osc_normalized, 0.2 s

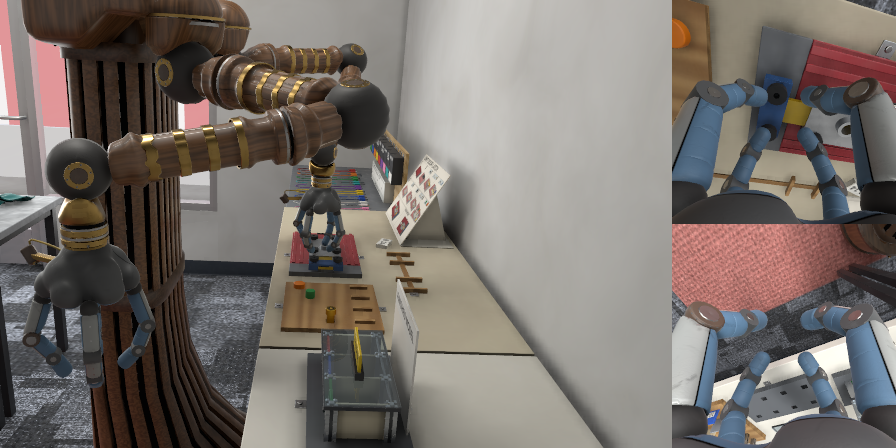R 48 -721 198, 0 0 -100, 94 34 0, 60, tips 0 -40 179, 40 0 179, 0 40 179, -40 0 179. L 379 160 90, 0 1 -100, -85 52 1, 59, tips 0 40 179, 39 0 179, 0 -39 178, -39 0 179. Base. Camera 349 -1459 644, 5 96 -29, 100 -3 5

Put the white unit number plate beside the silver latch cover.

[0.000, 0.000, 0.000, 0.000, 0.000, 0.000, 0.39, 0.000, 0.000, 0.000, 0.000, 0.000, 0.000, 0.000, 0.000, 0.000, 0.000, 0.000, 0.000, 0.152, 0.171, 0.025, -0.011, -0.003, 0.223, 0.17, 0.000, 0.033, 0.000, 0.031, 0.000, -0.001, 0.000, -0.031, -0.001, -0.029, 0.000, -0.001, 0.000, 0.000, 0.000]
